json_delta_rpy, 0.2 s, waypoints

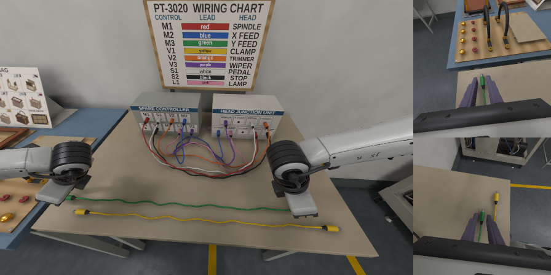R 324 -269 44, 0 -50 -87, -100 0 0, 26. L 323 476 45, 0 65 -76, 100 0 0, 26. Base. Head 3 44. Camera 152 4 486, 72 4 -69, 5 -100 0

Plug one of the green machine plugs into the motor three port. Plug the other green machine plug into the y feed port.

{"right": {"position": {"x": -0.8, "y": -4.4, "z": -14.0}, "rotation": {"roll": 0.0, "pitch": 0.1, "yaw": 0.0}}, "left": {"position": {"x": -0.4, "y": 3.7, "z": -13.4}}}
